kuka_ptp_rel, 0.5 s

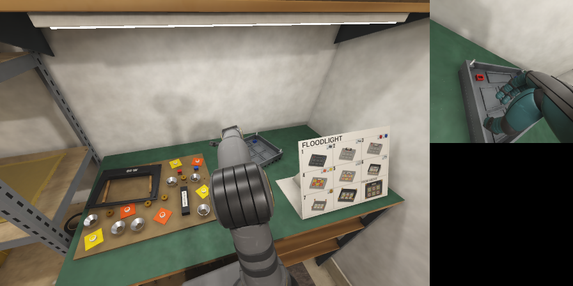R joints -40 19 -58 106 -2 28 30, 528 -124 110, 3 -2 -100, 78 -63 4, 35, tips 13 15 104, 17 63 105, 3 64 105. Torso joints 494. Base. Camera 22 132 619, 75 -24 -62, -31 -95 0

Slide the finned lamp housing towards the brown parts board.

PTP_REL {A1 -2.62, A2 -0.67, A3 -2.63, A4 4.12, A5 -2.13, A6 -1.48, A7 3.87}
GRIP(35.6)
